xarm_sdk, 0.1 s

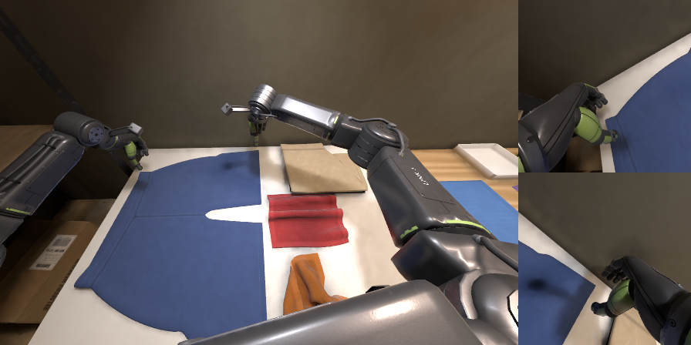R 646 -118 912, -1 -1 -100, 100 -6 -1, 56, tips 15 10 125, 21 81 125, 4 81 126, -12 81 122, -28 83 110. L 626 297 897, -1 0 -100, -100 2 1, 56, tips 15 -10 125, 21 -81 125, 4 -81 126, -12 -81 122, -27 -82 111. Base. Head -12 48. Camera 101 -16 1326, 65 -14 -75, -22 -98 0
right.set_servo_cartesian([645.5, -118.0, 911.7, -179.7, 0.5, 86.4])
right.set_gripper_position(499)
right.move_thumb(15.2, 9.7, 124.6)
right.move_index(20.8, 81.0, 125.4)
right.move_middle(4.2, 81.1, 125.6)
right.move_ring(-12.2, 81.1, 121.6)
right.move_little(-27.7, 82.7, 109.6)
left.set_servo_cartesian([626.0, 296.7, 896.7, 179.4, -0.1, -91.1])
left.set_gripper_position(499)
left.move_thumb(15.4, -9.5, 124.7)
left.move_index(20.8, -81.0, 125.4)
left.move_middle(4.3, -80.8, 125.6)
left.move_ring(-12.2, -81.1, 121.5)
left.move_little(-26.6, -82.3, 111.0)
base.move(0.0, 0.0, 0.0)
head.move(-12.4, 48.1)

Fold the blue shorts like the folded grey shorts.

right.set_servo_cartesian([652.8, -108.3, 885.5, -179.9, 0.5, 85.6])
right.set_gripper_position(449)
right.move_thumb(15.2, 13.7, 124.7)
right.move_index(20.8, 79.3, 125.4)
right.move_middle(4.2, 79.1, 125.6)
right.move_ring(-12.2, 79.4, 121.6)
right.move_little(-27.7, 81.5, 109.6)
left.set_servo_cartesian([629.3, 307.3, 876.1, 179.4, -0.1, -91.5])
left.set_gripper_position(452)
left.move_thumb(15.4, -13.5, 124.7)
left.move_index(20.8, -79.3, 125.4)
left.move_middle(4.3, -79.0, 125.6)
left.move_ring(-12.2, -79.3, 121.5)
left.move_little(-27.6, -90.4, 109.0)
